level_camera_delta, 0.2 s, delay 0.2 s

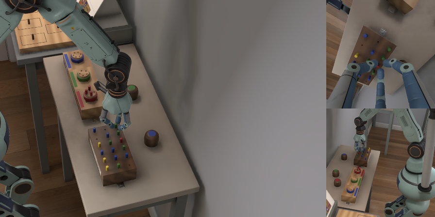R -56 1306 1157, 0 100 0, 94 0 33, 15, tips 0 -16 147, 13 7 146, -14 8 146. Base. Camera 1427, 5 72 69, 100 -7 0

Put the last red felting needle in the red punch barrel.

R516532474499500499501i499499500m500500500 B500500500
